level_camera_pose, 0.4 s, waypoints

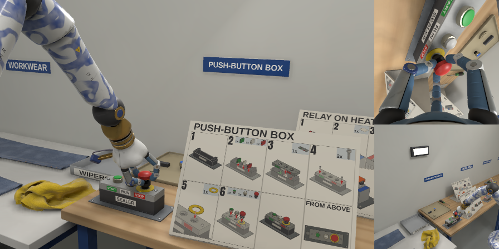R -116 370 888, 24 86 45, 37 -52 77, 27, tips 0 -8 145, 25 15 146, -24 14 146. Base. Camera 468, 1 23 97, 100 -3 0
R471593472524586545537448577027t500500500i500500500m500500500 B500500500

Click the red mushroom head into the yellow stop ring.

R471593472524586546537448577012t501507496i474492488m525491489
